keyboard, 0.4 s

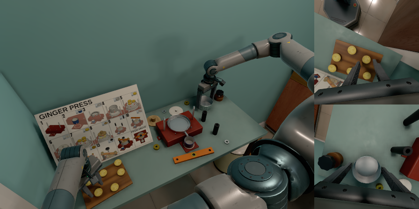R 278 804 870, 0 100 0, -80 0 -60, 117. L -303 787 324, 0 100 0, -51 0 -86, 49. Base. Camera 841, -3 68 73, 100 4 0

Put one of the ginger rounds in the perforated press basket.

R> a1 r4 x21
